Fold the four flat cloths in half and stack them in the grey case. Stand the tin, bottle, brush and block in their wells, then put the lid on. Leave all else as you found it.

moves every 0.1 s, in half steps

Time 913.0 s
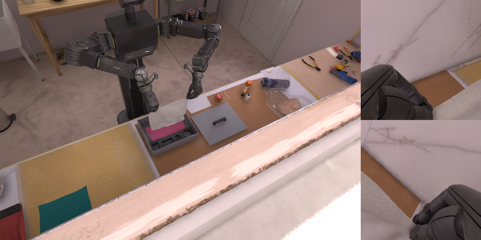C556 R483729420504600502551500414000t512537605i520543606m504541606r489538602l477540592e396665446 L528729443452585477457500590000t513464605i517458605m504461606r490462602l477460592e564696546

R498504496 L499504495501500498500
R498508492 L501506491
R500510488500502500500 L502510489502500497500
R501512487 L501512487
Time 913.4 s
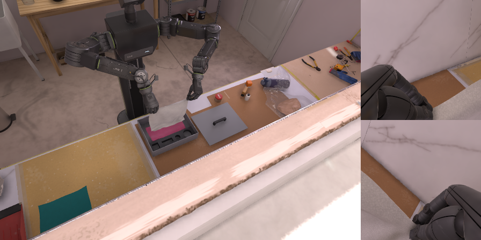C556 R483730418503600502550500414000t512537605i520543606m504541606r489538602l477540592e396666445 L529730441453585478457500590000t513464605i517458605m504461606r490462602l477460592e564696544

R502514485 L500516484502500497500
R502518485500502500500 L502518485500500496500
R501522487 L502522485501500494500
R500526488500502500500 L500526488501500494500e493500480
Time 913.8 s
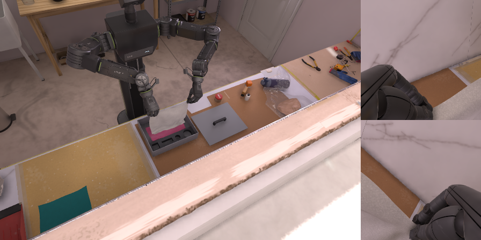C556 R484733416503600502549500413000t512537605i520543606m504541606r489538602l477540592e398668444 L529733439455586479457500590000t513464605i517458605m504461606r490462602l477460592e563697542

R500532493 L501530491504500493500
R500538496 L500534496504500493500
R499540497 L499538497502500492500
R498540499 L498540499502500492500
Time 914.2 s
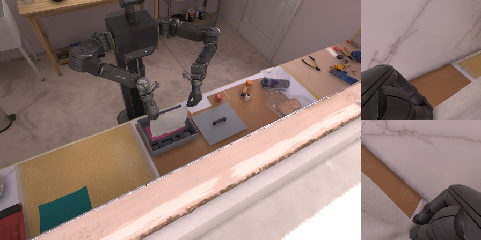C556 R484740414503600502549500413000t512537605i520543606m504541606r489538602l477540592e399670443 L529740437458589481458500591000t513465606i517458605m504461606r490462602l477460592e562698539

R499540502500500500500e504536486 L496540502
R494536510e498534487 L494536510503500495500
R488532521 L488530521503500495500
R483526529 L484526528503500495500
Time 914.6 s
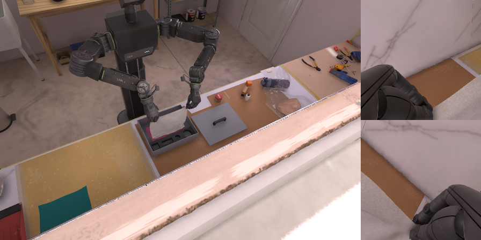C556 R484745415503600502549500413000t512537605i520543606m504541606r489538602l477540592e399675441 L529745438461590482458500591000t513465606i517458605m504461606r490462602l477460592e562700539

R482522536 L483524534503500495500
R482520536 L482522536
R482520536 L481520537501500494500
R480520535 L482518536
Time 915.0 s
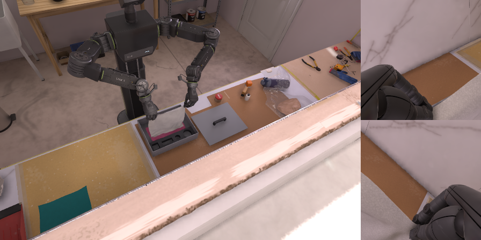C556 R481749421503600502549500413000t512537605i520543606m504541606r489538602l477540592e397677441 L526750444464592483457500590000t513465606i517458605m504461606r490462602l477460592e563701542

R479520536 L480518535503500495500
R479520536 L480518535
R482520536 L479518536502500497500
R482520536e498504499 L481520537e504504514
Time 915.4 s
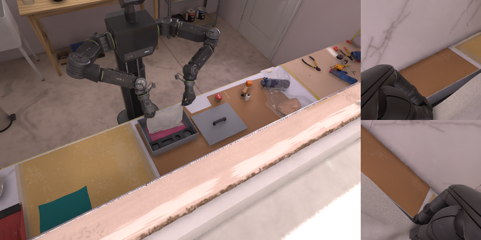C556 R478753427503600502549500413000t512537605i520543606m504541606r489538602l477540592e395678440 L523753450466593484457500590000t513465606i517458605m504461606r490462602l477460592e564703544

R482520536 L482520536502500497500
R482520536 L482520536
R480520535 L482520536502500497500
R480520535 L480520535502502497500
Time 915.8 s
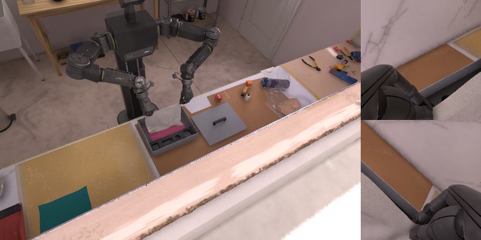C556 R475756432503600502549500413000t512537605i520543606m504541606r489538602l477540592e394679440 L520756455467593484457500590000t513465606i517458605m504461606r490462602l477460592e565704547

R479520536 L479520536
R481520537 L480520539502500497500
R480520539 L480520539502500497500
R481520537e504510498 L481520537502500497500
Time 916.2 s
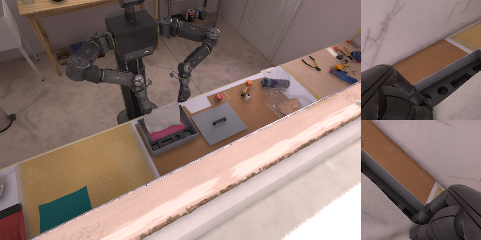C556 R472760438503600502549500413000t512537605i520543606m504541606r489538602l477540592e394681439 L517760461469594485458500591000t513465606i517458605m504461606r490462602l477460592e565706549

R481522533e504510498 L481522533502500497500
R485526526 L485526526503500495500
R488530521 L488530521
R491534516 L490536517503500495500
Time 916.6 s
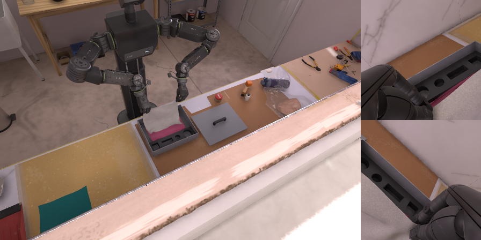C556 R470764442503600502549500413000t512537605i520543606m504541606r489538602l477540592e394683439 L515764465471595486458500591000t513465606i517458605m504461606r490462602l477460592e565708550

R492540514 L492538514503500495500
R494540510 L495540509
R494540506 L497538505502500497500e494516487
R496536502 L496536502502500497500e495512485
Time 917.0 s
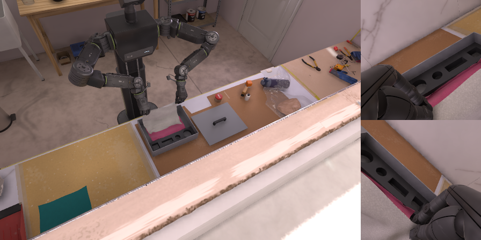C556 R469771444503600502549500413000t512537605i520543606m504541606r489538602l477540592e396688438 L514771467473596488457500590000t513465606i517458605m504461606r490462602l477460592e565711549

R498532499 L497532501503500495500
R501528498 L500528500
R501526498 L501526498500500496500
R501522498e498528496 L501522498
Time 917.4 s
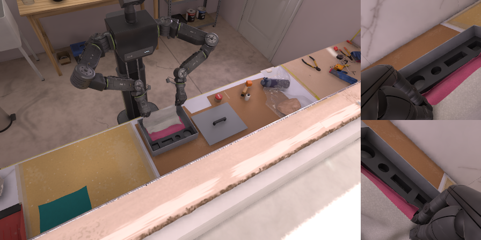C556 R469776443503600502549500413000t512537605i520543606m504541606r489538602l477540592e397692437 L514776466476596489457500590000t513465606i517458605m504461606r490462602l477460592e564713547

R499518497e497530498 L501518498
R499514497e497522498 L501514498501500498500
R499510497e498516499 L501510498
L501506498501500498500
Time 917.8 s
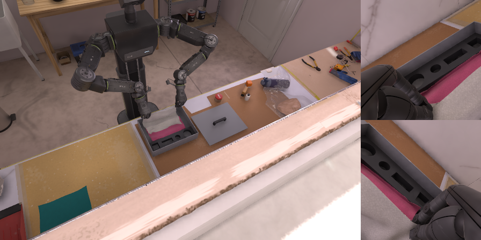C556 R470779443503600502549500413000t512537605i520543606m504541606r489538602l477540592e397696437 L515779466476597489458500591000t513465606i517458605m504461606r490462602l477460592e564715547

hold
R499500502 L499500502
hold
hold
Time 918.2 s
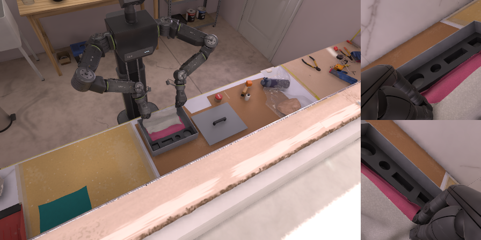C556 R470779443503600502549500413000t512537605i520543606m504541606r489538602l477540592e396697437 L515779466477597489458500591000t513465606i517458605m504461606r490462602l477460592e563715546

hold
hold
hold
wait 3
R497494501 L500494500
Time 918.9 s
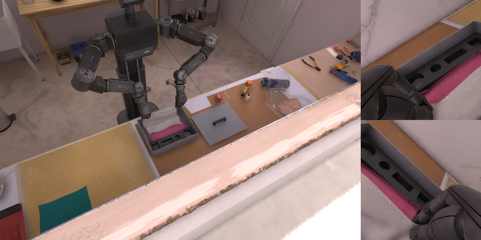C556 R470779443503600502549500413000t512537605i520543606m504541606r489538602l477540592e396697437 L515779466477597489458500591000t513465606i517458605m504461606r490462602l477460592e563715546

R497486498 L501488498
R498478496 L502478497
R500470496 L502470497
R502462492 L504462493499500502500
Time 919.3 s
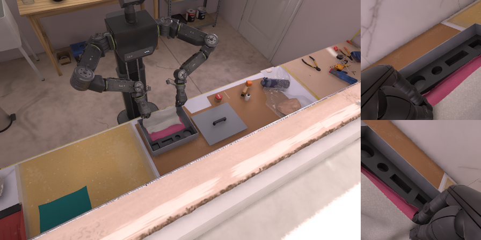C556 R470776442503600502549500413000t512537605i520543606m504541606r489538602l477540592e395695437 L515776465477597489457500591000t513465606i517458605m504461606r490462602l477460592e564714546

R504456489 L505456491
R505452487 L507452488
R508450486e497464505 L508448486499500502500e504468498
R510448483 L510448483e501468494
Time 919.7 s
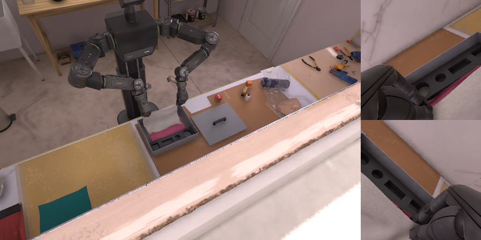C556 R471770440503600502549500413000t512537605i520543606m504541606r489538602l477540592e394690438 L516770463476596489457500591000t513465606i517458605m504461606r490462602l477460592e564710546

R510448478 L511448481498500503500e502466497
R511450476 L511450476e501470494
R512452475 L512452475
R513452473 L514454471499500502500
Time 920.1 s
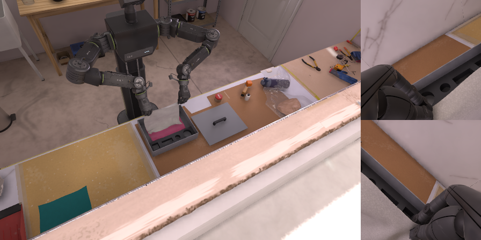C556 R473761436503600502549500413000t512537605i520543606m504541606r489538602l477540592e393685439 L518761459474596488457500590000t513465606i517458605m504461606r490462602l477460592e564705545

R515454470 L515454470498500503500
R515456467 L516454468
R515458467 L516458468496500502500
R517458466 L517458466496500502500
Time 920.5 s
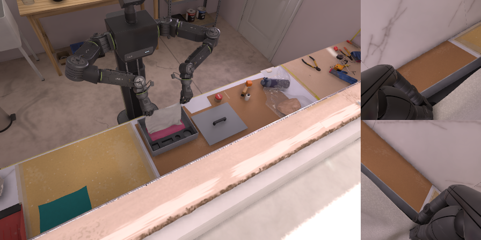C556 R476754430503600502549500413000t512537605i520543606m504541606r489538602l477540592e393681440 L521754453472595487457500591000t513465606i517458605m504461606r490462602l477460592e564701544

R518458464e511478504 L518458464498500503500
R519460463 L520460465498500503500
R518464462 L521464464498500503500
R519472460 L520472461
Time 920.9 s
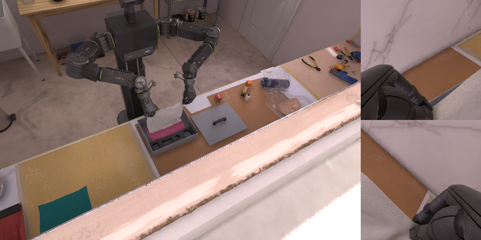C556 R479747424503600502549501413000t512537605i520543606m504541606r489538602l477540592e394678440 L524747447470594486458500591000t513465606i517458605m504461606r490462602l477460592e563699542

R519480460 L520480461
R517488463 L518488464499500502500
R515492470 L516492468
R512494475 L512496475
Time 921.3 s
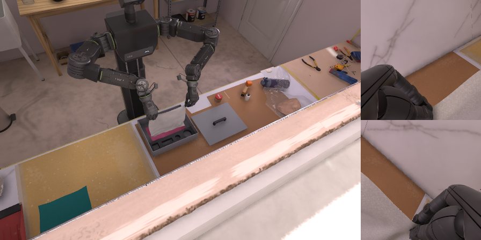C556 R482745418503600502549501413000t512537605i520543606m504541606r489538602l477540592e396678440 L527745441469594486458499591000t513465606i517458605m504461606r490462602l477460592e562698538

R508496482 L508496482
R504498489 L505498491498500499500
L502498497
hold
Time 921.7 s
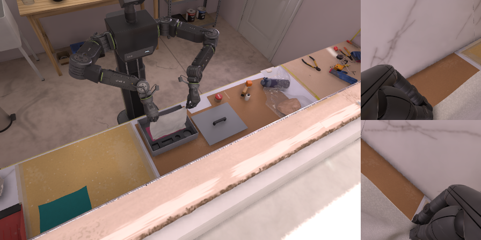C556 R484745415503600502549500413000t512537605i520543606m504541606r489538602l477540592e398679440 L529745438469594486458500591000t513465606i517458605m504461606r490462602l477460592e561698536

hold
hold
hold
hold
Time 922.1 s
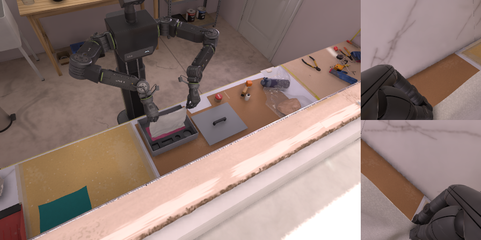C556 R484744415503600502549500413000t512537605i520543606m504541606r489538602l477540592e398679440 L529745438469594486458500591000t513465606i517458605m504461606r490462602l477460592e561698536

R500498504
hold
hold
hold
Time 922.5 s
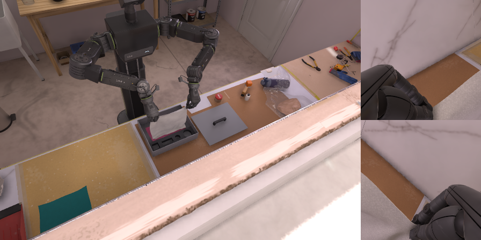C556 R484744415503600502549500413000t512537605i520543606m504541606r489538602l477540592e398679440 L529745438469594486458500591000t513465606i517458605m504461606r490462602l477460592e561698536

hold
hold
hold
hold
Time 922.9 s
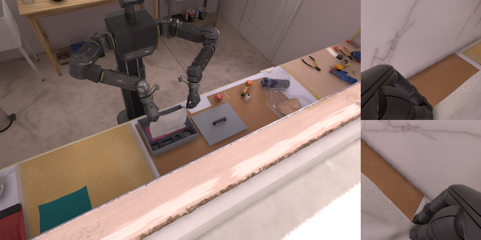C556 R484744415503600502549500413000t512537605i520543606m504541606r489538602l477540592e398679440 L529745438469594486458500591000t513465606i517458605m504461606r490462602l477460592e561698536

hold
hold
hold
hold
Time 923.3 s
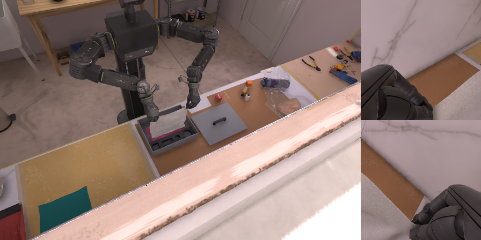C556 R484744415503600502549500413000t512537605i520543606m504541606r489538602l477540592e398679440 L529745438469594486458500591000t513465606i517458605m504461606r490462602l477460592e561698536

hold
hold
hold
hold
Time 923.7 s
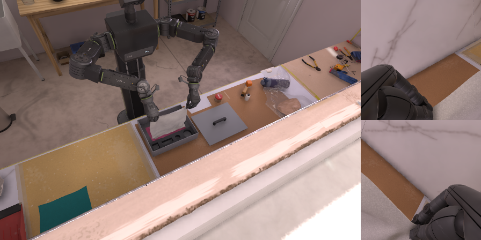C556 R484744415503600502549500413000t512537605i520543606m504541606r489538602l477540592e398679440 L529745438469594486458500591000t513465606i517458605m504461606r490462602l477460592e561698536

hold
hold
hold
hold
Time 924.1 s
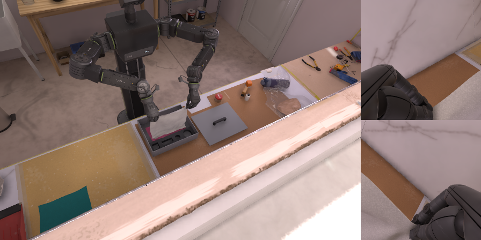C556 R484744415503600502549500413000t512537605i520543606m504541606r489538602l477540592e398679440 L529745438469594486458500591000t513465606i517458605m504461606r490462602l477460592e561698536

hold
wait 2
R497502501 L499502502
R498506499 L500506500
R499512497 L500512500
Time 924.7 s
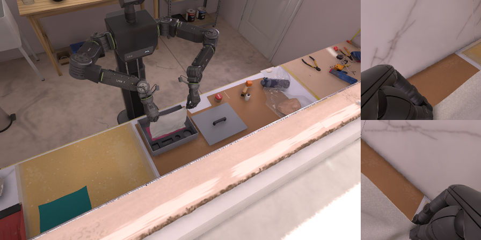C556 R484745415503600502549500413000t512537605i520543606m504541606r489538602l477540592e398679440 L529745438469594486458500591000t513465606i517458605m504461606r490462602l477460592e561699536

R501516498 L500516500
R502520501e513508498 L500518500
R501522503498502499500e510506499 L500522500e499506495
R501524503 L500524504
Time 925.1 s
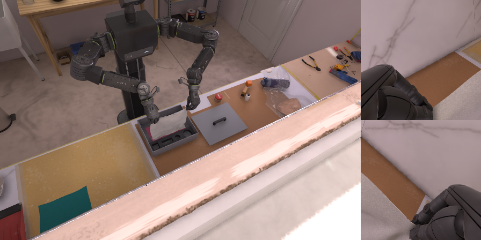C556 R484748414503600502549500413000t512537605i520543606m504541606r489538602l477540592e399680440 L529748437469594486458500591000t513465606i517458605m504461606r490462602l477460592e561700536

R497526505 L498526508
R493528512500500500500 L494526515
R489526519 L489526519
R485524526 L485524526
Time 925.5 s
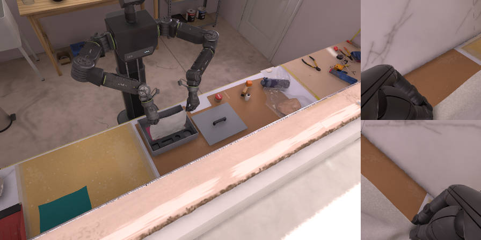C556 R484753416503600501548500412000t512537605i520543606m504541606r489538602l477540592e399682439 L529753439469594486458500591000t513465606i517458605m504461606r490462602l477460592e561702536

R483522529 L485520530
R483518534 L483518534501500498500
R483516534 L483518534
R483516534 L483518534
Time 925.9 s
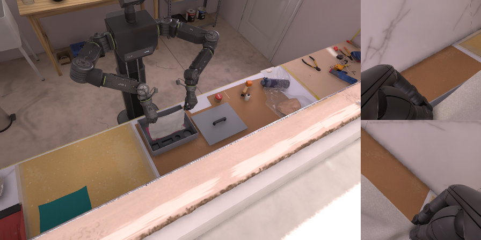C556 R481756421503600501548499412000t512537605i520543606m504541606r489538602l477540592e398684439 L526756444470594486458500591000t513465606i517458605m504461606r490462602l477460592e562703539

R481518533e496504500 L481518533501500498500
R481518533 L481518533
R484518532 L482518531501500498500
R484520532 L484518532501500498500e502502508
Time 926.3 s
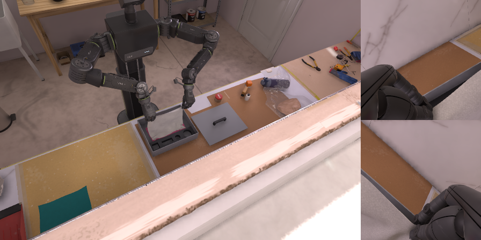C556 R479759426503600501548499412000t512537605i520543606m504541606r489538602l477540592e396684439 L524759449471595486457500591000t513465606i517458605m504461606r490462602l477460592e563705542

R484520532 L484520532e502502508
R482522531 L484520532501500498500e503506511
R482522531 L485522530
R484522532 L483520529501500498500
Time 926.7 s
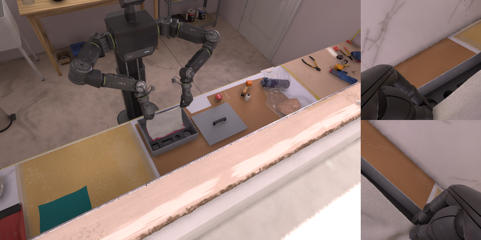C556 R476763431503600501548500413000t512537605i520543606m504541606r489538602l477540592e395686438 L521763454471595486457500590000t513465606i517458605m504461606r490462602l477460592e564706544

R485522530 L482522531
R485522530 L482522531501500498500
R483524529 L484524532
R483524529 L486524529502500497500
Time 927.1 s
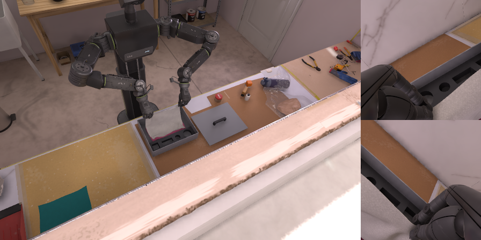C556 R474767436503600501548499413000t512537605i520543606m504541606r489538602l477540592e395689438 L519767459472595487457500590000t513465606i517458605m504461606r490462602l477460592e564709546

R484526528 L485526526
R485528526 L486528524
R488530521 L487528523501500498500
R489532519e508520498 L491532520
